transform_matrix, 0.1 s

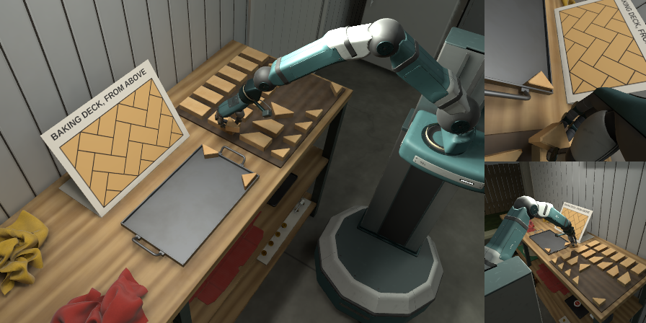R 285 -641 74, -24 -13 -96, 65 -76 -5, 23, tips 15 26 124, 21 67 125, 4 60 125. Base. Camera 1194 -78 1114, -57 -32 -76, -52 86 3
matrix: 0.727 0.645 -0.236 0.285 0.634 -0.762 -0.133 -0.641 -0.266 -0.053 -0.963 0.074; gripper: 0.023; thumb: 0.015 0.026 0.124; index: 0.021 0.067 0.125; middle: 0.004 0.060 0.125
base: 0.000 0.000 0.000

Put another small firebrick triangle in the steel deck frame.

matrix: 0.679 0.690 -0.253 0.292 0.663 -0.723 -0.192 -0.643 -0.315 -0.037 -0.948 0.073; gripper: 0.008; thumb: 0.016 0.038 0.121; index: 0.021 0.059 0.123; middle: 0.004 0.057 0.124
base: 0.000 0.000 0.001
